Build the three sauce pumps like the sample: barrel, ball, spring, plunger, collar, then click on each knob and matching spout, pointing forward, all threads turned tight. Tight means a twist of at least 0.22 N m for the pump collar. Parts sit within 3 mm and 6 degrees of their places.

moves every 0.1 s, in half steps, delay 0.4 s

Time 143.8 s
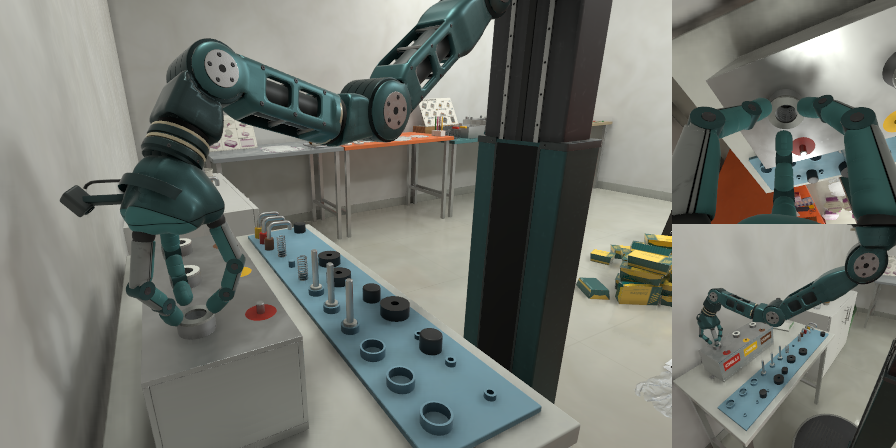C519 R459553343499600502541499591036t500475653i522513653m476514652e515506402

hold
R505484515t500496500i503502500m497502500
R509470536
R516472570
R522484598
R526496615501502498500
R527500617
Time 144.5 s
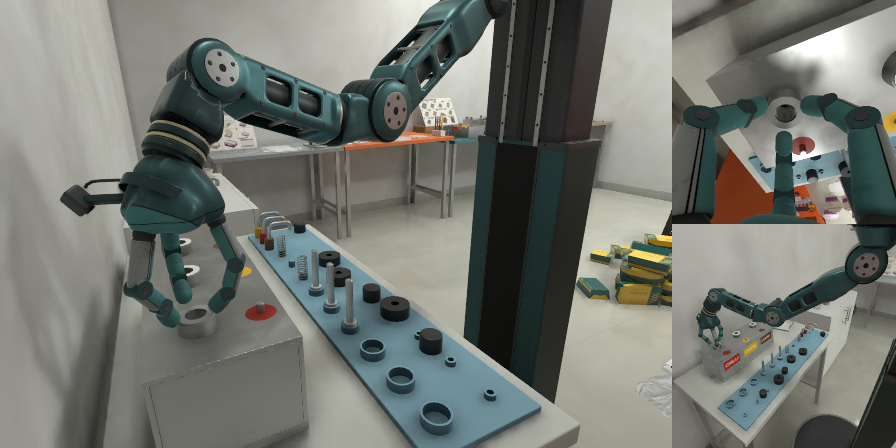C519 R459551345499600502541499591041t500471653i525514653m475514653e516508404

R528502616501502498500
R527502617501502498500
R527502617501502498500
R527504617501502498500
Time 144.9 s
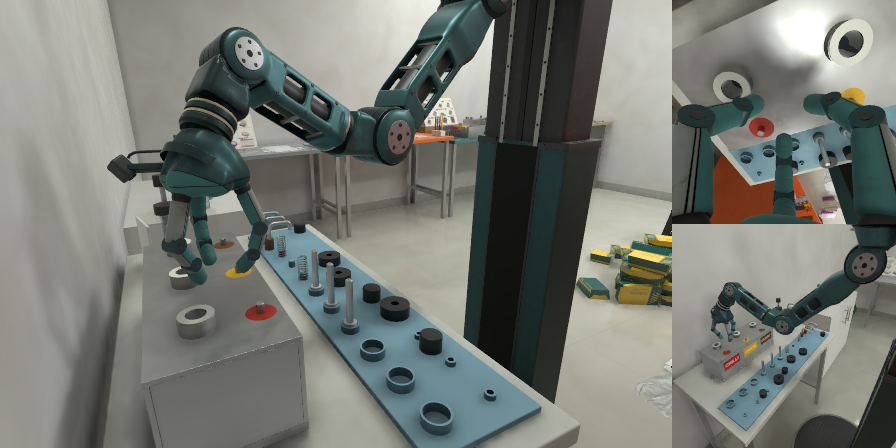C519 R464548364499600501542500591045t500469653i526515653m473515653e520521416

R527510617501502498500
R526520615501502498500
R526536610501502498500
R524552603501502498500
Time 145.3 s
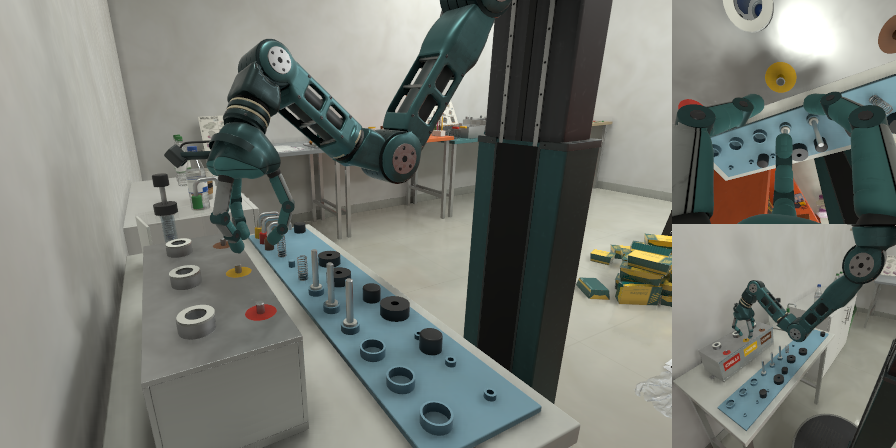C519 R470548388499600500543500590045t500469653i526515653m473515653e526530430

R521566595501502498500
R520572588500502500500
R518566577500502500500
R514556564
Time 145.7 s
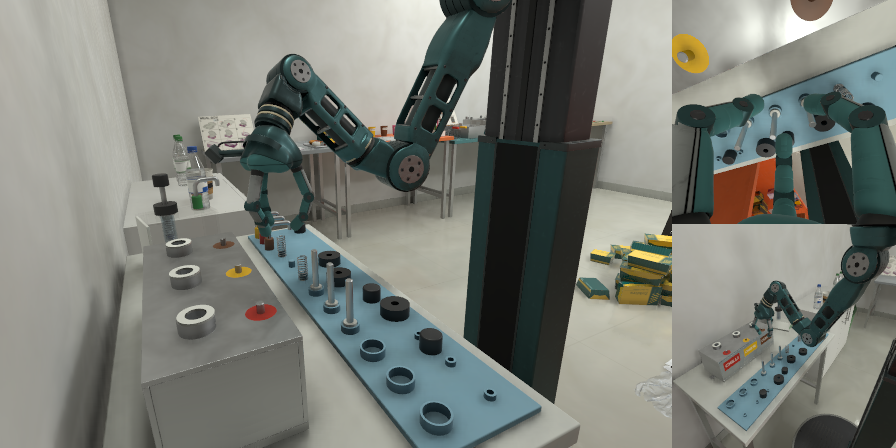C519 R475553411499600500545500590045t500469653i526515653m473515653e536536442

R510542548
R507532535
R505516519
R501506507
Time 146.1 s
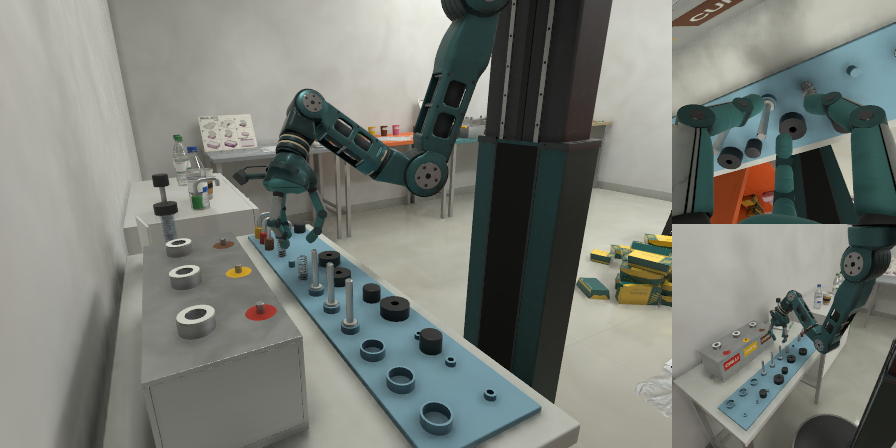C519 R479567428500600499546501589045t500469653i526515653m473515653e547540448

R500500500500502500500
hold
hold
R501516498t500504500i496498500m504498500
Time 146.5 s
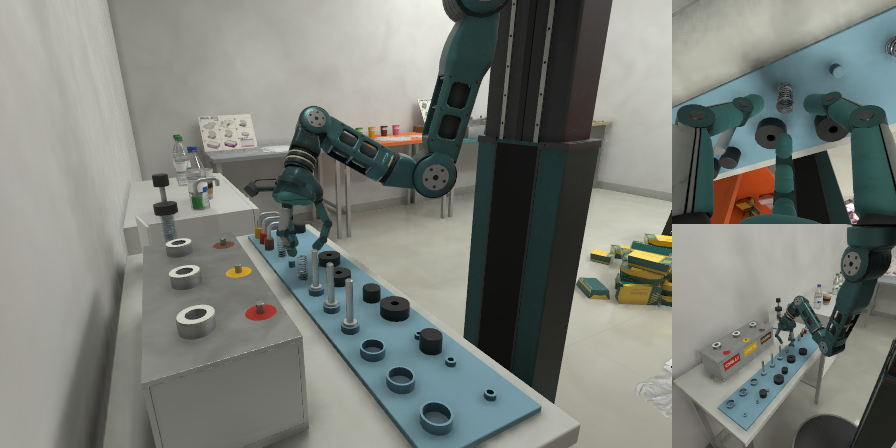C519 R480572435500600500546500589045t500469653i526515653m473515653e549540449

R499534497t500506500i495497500m505497500
R500540500t500506500i495497500m505497500
R500530500t500506499i494497499m506497499
R500518500t500506500i494497500m506497500
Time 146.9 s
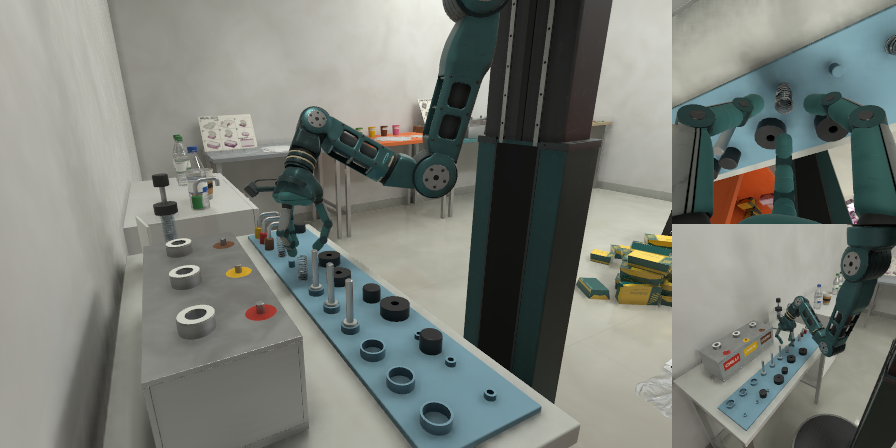C519 R480572435500600500547501588044t500469653i526515653m474515653e550540449

Rt500505500i495497500m505497500
Rt500505500i495497500m505497500
Rt500505500i495497500m505497500
Rt500505500i495497500m505497500
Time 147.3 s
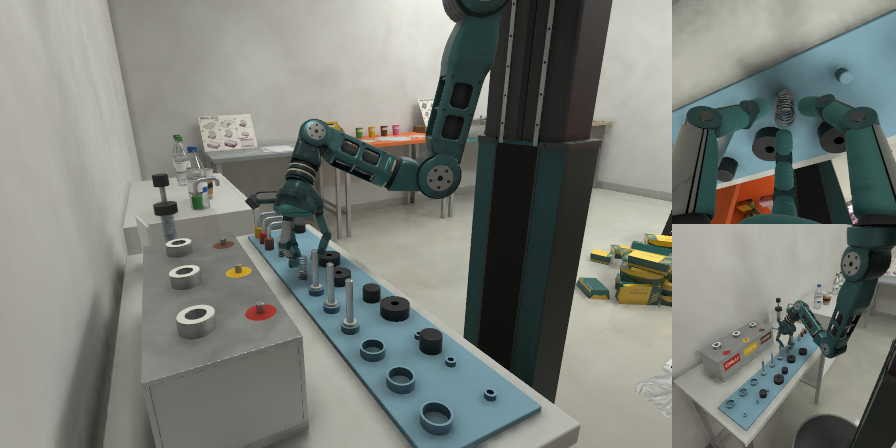C519 R480579434500600500547500588029t500477652i520511653m480512653e552541449

Rt500502499i496498498m504498498
Rt500505497i492495495m508495495
Rt500509495i488493492m512493492
R500496500
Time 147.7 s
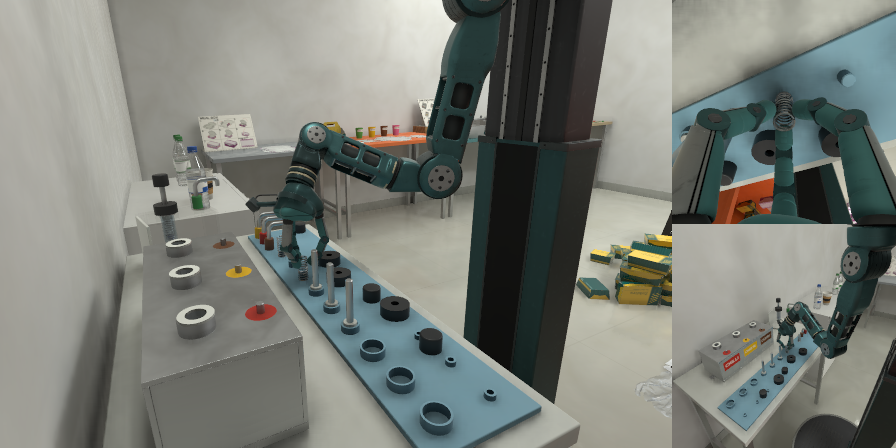C519 R480580434500600500547500588019t500483653i515509654m484509654e552541449

R500478500t500508496i489494494m511494494
R499456497
R491436485499500502500
R482422471496500505500
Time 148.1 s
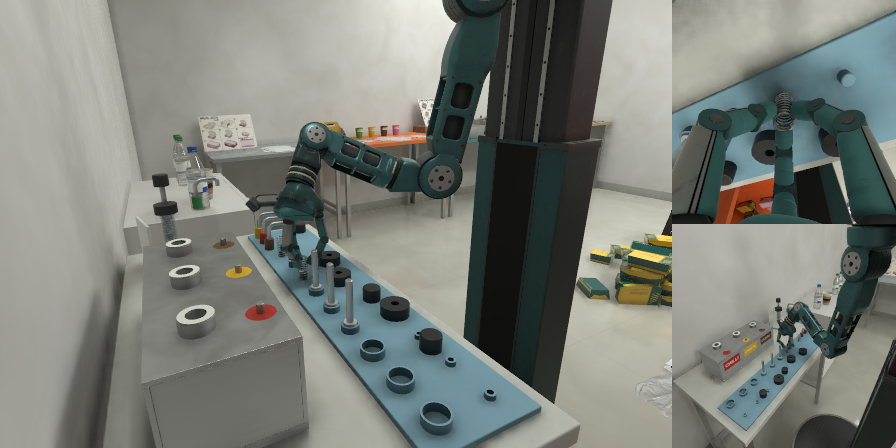C519 R480580434500600500547500588017t500483652i514508652m486508652e552541449

R472416452495498507500
R467418434495498507500
R460424420493500506500
R453432415492500508500
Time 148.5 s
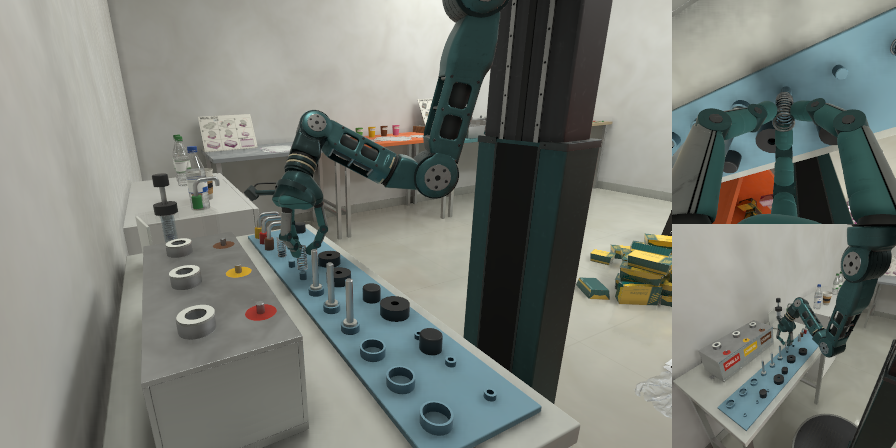C519 R479570433499600499547501588016t500483652i514508652m486508652e547540449

R450440412492500508500
R452448408492500508500
R450454406492500508500
R447460404494500508500
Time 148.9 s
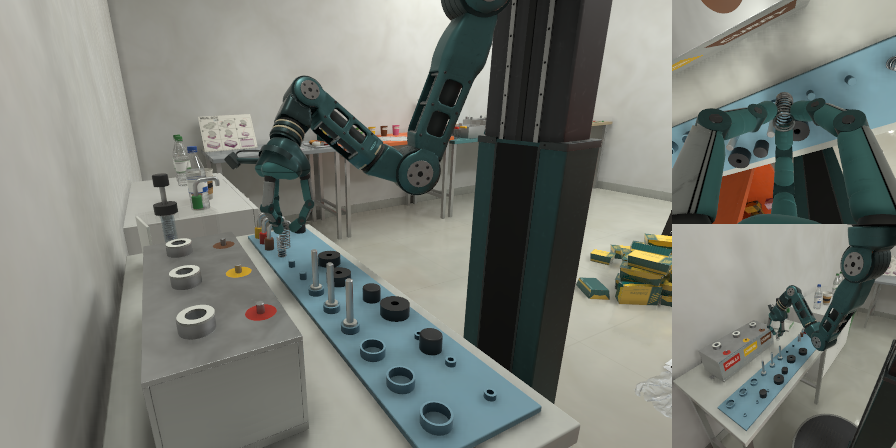C519 R472554419494600495546507588016t500483652i514508652m486508652e534536444

R446472402494500508500
R447486404492500510500
R454500414492498508500
R461508427495498507500
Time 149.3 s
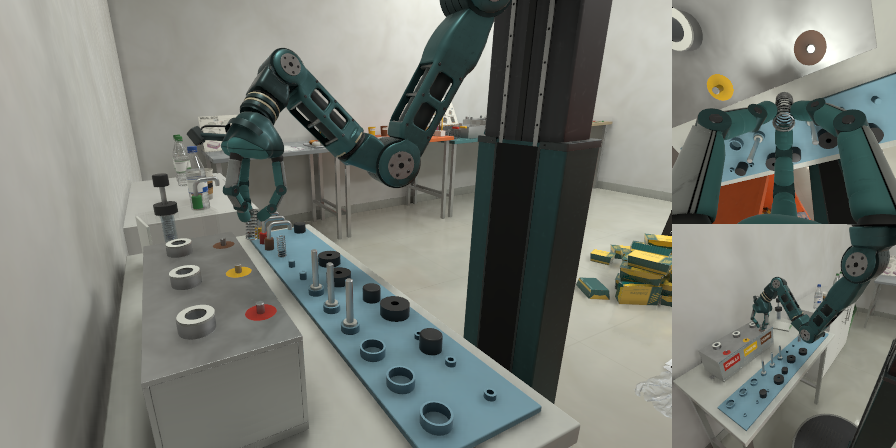C519 R461543400489599490545514588016t500483652i514508652m486508652e523529435

R470510446495500507500
R479510463
R489506480
hold
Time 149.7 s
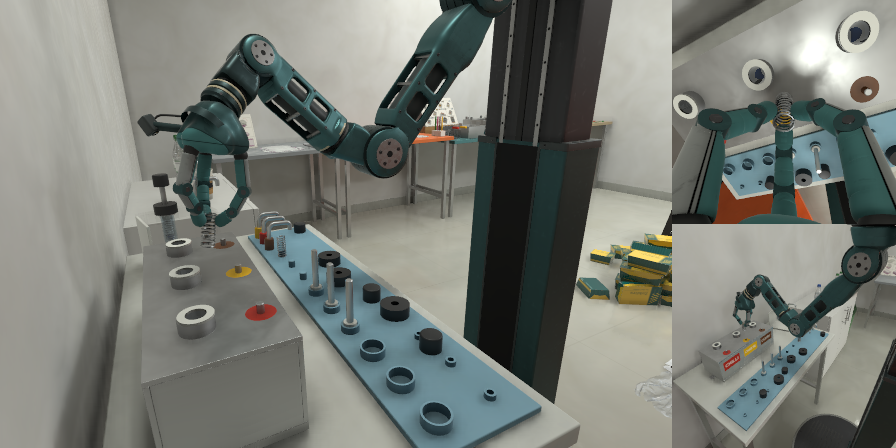C519 R451541380484598487544519588016t500483652i514508652m486508652e518523426

hold
R501500503
hold
hold
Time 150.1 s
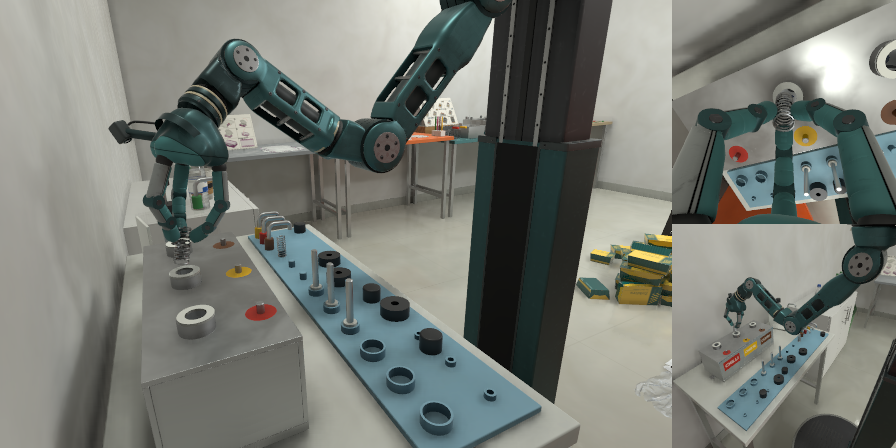C519 R447542373482597485544522587016t500483652i514508652m486508652e517521424

R499508502501500503500
R499514502503502503500
R502516501
R502512501
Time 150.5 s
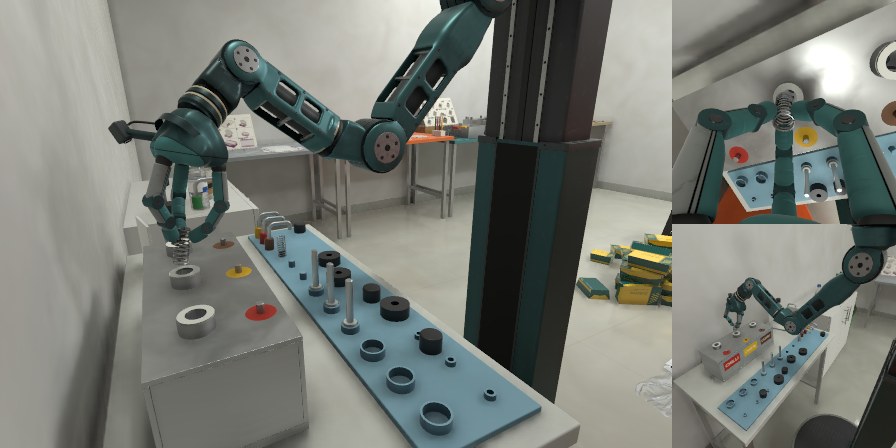C519 R447542374482597485544522587016t500483652i514508652m486508652e517522424

R506508502
R507504505501500498500
R500500500506500490500
R492500494512500481500
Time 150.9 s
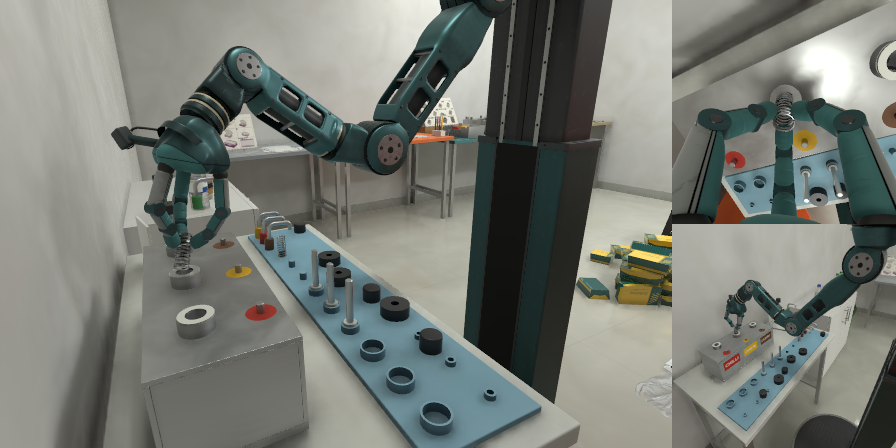C519 R447545374480597486544521587016t500483652i514508652m486508652e519523424

R485502489516500476500
R486506492516500476500
R490506494511500483500
R494508498506500492500
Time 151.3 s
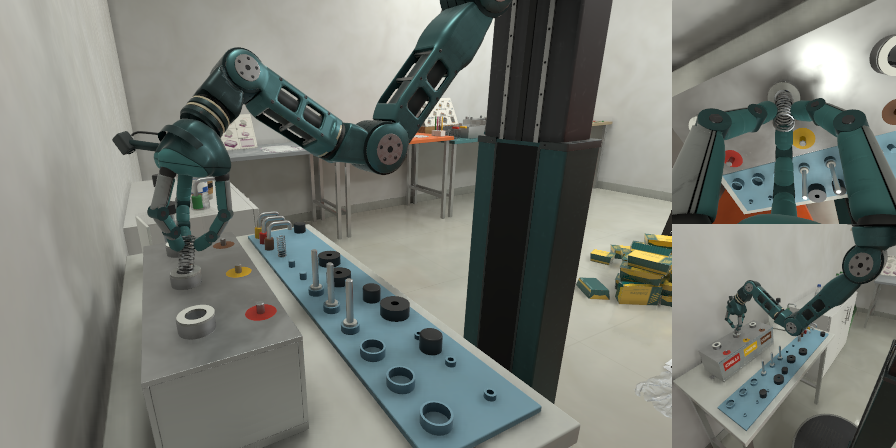C519 R447545374486599490545515588016t500483652i514508652m486508652e516520423

R498526499
R500540500
R502534501
hold
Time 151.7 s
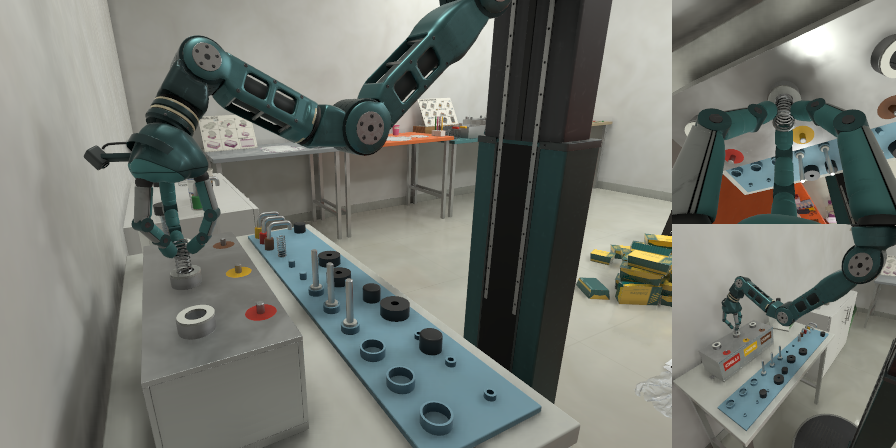C519 R445547373499600499546502589016t500483652i514508652m486508652e509512418

Ri490493495m510493495
hold
Rt500506497i493495496m507495496
Rt500502499i497498499m503498499
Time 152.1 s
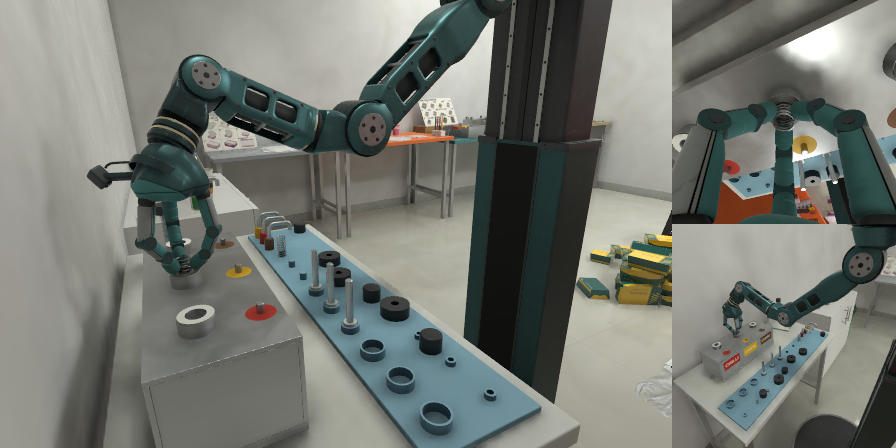C519 R445553373499600499546501589016t500483652i514508652m486508652e510514419

Rt500499500i501500500m499500500
Rt500499500
Rt500498500i501501500m499501500
Rt500498500i502501500m498501500
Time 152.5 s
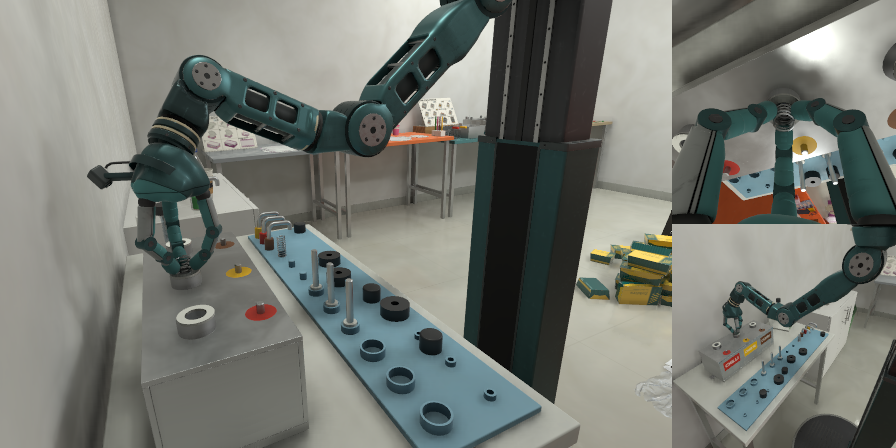C519 R445553373499600499546502589017t500483652i515508653m485509652e510514419

Rt500495500i505503500m495503500
Rt500493500i507504500m493504500
hold
hold
